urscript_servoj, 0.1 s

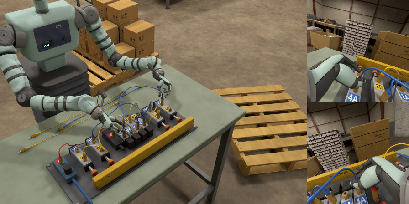R joints 45 13 -39 71 9 -47 127, 644 6 116, 46 72 -51, 84 -54 0, 10, tips 12 24 105, 13 55 105, 5 37 62. L joints 20 15 18 88 60 -62 51, 587 309 115, 45 -72 -52, -84 -54 1, 10, tips 13 -24 104, 13 -55 105, 5 -37 61. Torso joints 351. Base. Camera 1435 -538 1036, -57 53 -63, 67 75 2
servoj([0.7841, 0.2320, -0.6778, 1.2456, 0.1586, -0.8121, 2.2180]) # right
rq_move(224) # right
set_thumb([0.012, 0.024, 0.105]) # right
set_index([0.013, 0.055, 0.105]) # right
set_middle([0.005, 0.037, 0.062]) # right
servoj([0.3566, 0.2679, 0.3229, 1.5395, 1.0558, -1.0847, 0.8969]) # left
rq_move(224) # left
set_thumb([0.013, -0.024, 0.104]) # left
set_index([0.013, -0.055, 0.105]) # left
set_middle([0.005, -0.037, 0.061]) # left
set_torso([0.351])
set_base([0.000, 0.000, 0.0000])

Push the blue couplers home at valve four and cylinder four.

servoj([0.7844, 0.2318, -0.6779, 1.2443, 0.1588, -0.8118, 2.2179]) # right
rq_move(229) # right
set_thumb([0.012, 0.026, 0.105]) # right
set_index([0.013, 0.053, 0.105]) # right
servoj([0.3554, 0.2666, 0.3230, 1.5379, 1.0568, -1.0783, 0.8899]) # left
rq_move(227) # left
set_thumb([0.013, -0.025, 0.104]) # left
set_index([0.013, -0.054, 0.105]) # left
set_middle([0.005, -0.036, 0.062]) # left
